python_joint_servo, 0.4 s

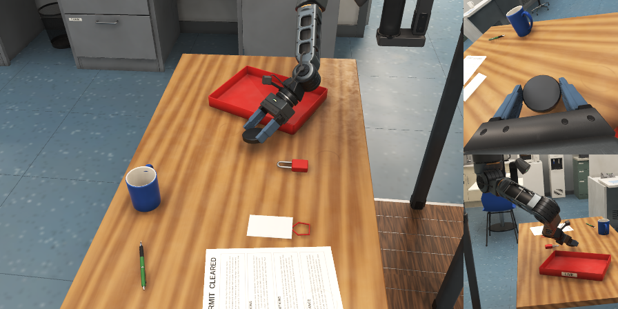R joints 51 77 -138 125 -22 -43 -73, 736 140 59, 63 54 -55, 55 -82 -17, 71. Torso joints 338. Camera 615 1211 872, 14 -76 -64, -99 -14 -4
arm.servo_j([0.897, 1.351, -2.403, 2.190, -0.379, -0.752, -1.266])
arm.gripper.move(0.071)
torso.move(0.338)

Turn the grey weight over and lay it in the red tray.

arm.servo_j([1.094, 1.235, -2.232, 2.291, -0.148, -0.894, -0.992])
arm.gripper.move(0.069)
